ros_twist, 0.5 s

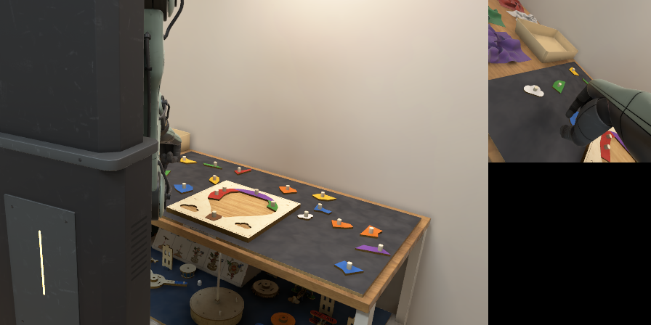R 506 205 82, 0 0 -100, 99 11 0, 8, tips 20 37 148, 21 75 150, 7 52 90, -13 48 80. Base. Camera -655 -477 579, 89 32 -32, 36 -93 8

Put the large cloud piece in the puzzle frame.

twist: {linear: {x: 0.085, y: 0.205, z: -0.024}, angular: {x: -0.01, y: 0.01, z: -0.62}}
gripper: {position: 0.008}
thumb: {thumb_x: 0.000, thumb_y: 0.000, thumb_z: 0.000}
index: {index_x: 0.000, index_y: 0.000, index_z: 0.000}
middle: {middle_x: 0.000, middle_y: 0.000, middle_z: 0.000}
ring: {ring_x: 0.000, ring_y: 0.000, ring_z: 0.000}
cmd_vel: {linear: {x: 0.000, y: 0.000}, angular: {z: 0.000}}
